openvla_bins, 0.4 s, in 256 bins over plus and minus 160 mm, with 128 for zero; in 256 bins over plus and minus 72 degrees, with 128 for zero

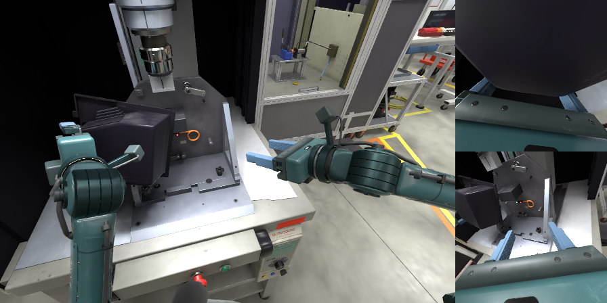R 81 -2 466, -67 -16 73, 72 -37 58, 70. L -321 5 426, -67 -24 70, -2 95 30, 107. Base. Head -9 40. Camera 565, 0 -77 -64

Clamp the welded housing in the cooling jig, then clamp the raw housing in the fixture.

128 128 128 128 128 128 162 190 139 145 145 122 137 209 128 128 128 128 128
